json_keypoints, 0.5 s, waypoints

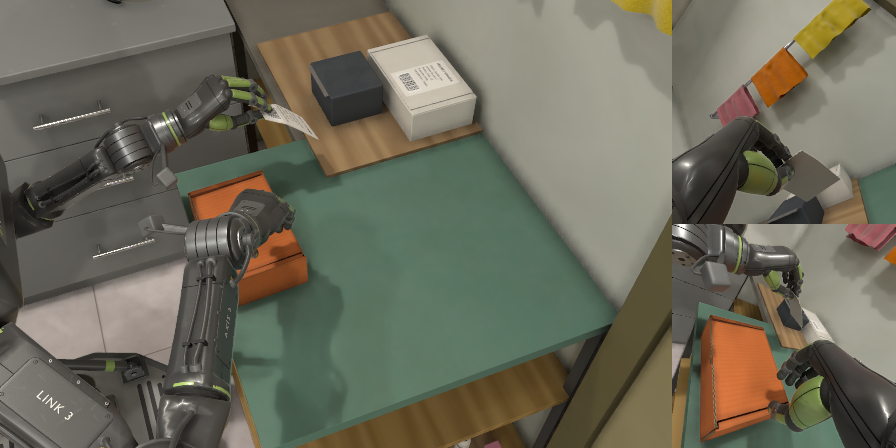R 418 -82 895, 13 18 -98, 57 79 22, 29, tips 15 25 124, 21 70 126, 4 69 125, -12 70 122, -27 72 109. L 499 131 948, 89 4 -45, -45 -7 -89, 0, tips 15 -42 123, 21 -53 125, 4 -53 124, -12 -48 121, -28 -50 109. Base. Camera 295 -752 1728, 22 60 -77, 93 -37 -1
{"right": {"points": [402.9, -104.0, 1011.8, 404.0, -101.9, 889.4, 432.0, -62.9, 900.2], "thumb": [15.4, 25.0, 124.5], "index": [20.9, 69.5, 125.7], "middle": [4.1, 69.0, 124.9], "ring": [-12.2, 70.0, 121.5], "little": [-27.4, 71.7, 109.4]}, "left": {"points": [392.4, 125.5, 1002.4, 494.9, 130.1, 939.3, 503.9, 131.6, 957.1], "thumb": [14.9, -42.1, 123.2], "index": [20.7, -53.3, 124.9], "middle": [3.7, -52.8, 124.0], "ring": [-12.1, -48.0, 121.0], "little": [-27.8, -50.4, 109.5]}, "base": [0.0, 0.0, 0.000]}

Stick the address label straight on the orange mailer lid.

{"right": {"points": [423.2, -110.1, 1008.6, 421.3, -112.2, 886.1, 443.6, -68.6, 895.1], "thumb": [15.5, 24.7, 124.5], "index": [20.9, 69.7, 125.7], "middle": [4.1, 69.1, 124.9], "ring": [-12.2, 69.9, 121.6], "little": [-27.5, 71.9, 109.4]}, "left": {"points": [309.3, 21.0, 1001.9, 410.3, 27.6, 936.7, 419.5, 29.9, 954.3], "thumb": [16.1, -51.2, 119.8], "index": [20.5, -45.7, 121.6], "middle": [4.2, -49.1, 122.2], "ring": [-12.0, -47.8, 120.9], "little": [-27.7, -50.4, 109.5]}}
